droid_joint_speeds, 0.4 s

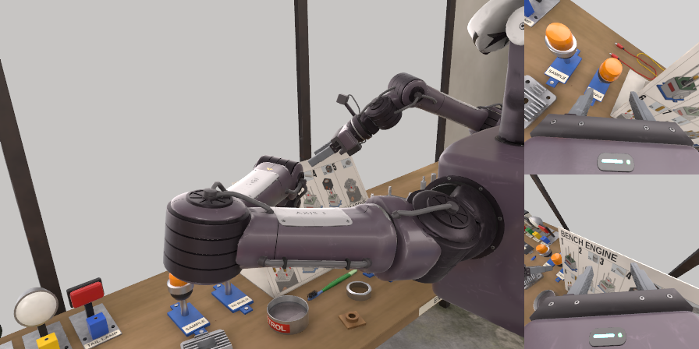R joints 87 47 -62 116 -67 -20 -62, 567 -55 289, 68 45 -58, 55 -83 0, 69. L joints 120 68 -117 131 -63 -26 -6, 503 239 139, 64 -1 -77, 33 -90 28, 66. Torso joints 661. Base. Camera -197 699 618, 76 -56 -33, -61 -79 -6

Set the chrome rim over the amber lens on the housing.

[0.00, 0.00, 0.00, 0.00, 0.00, 0.00, 0.00, 0.38, -0.06, -0.35, 0.16, 0.06, -0.30, 0.32, 1.12, 0.30, 0.000, 0.000, 0.000, 0.000]
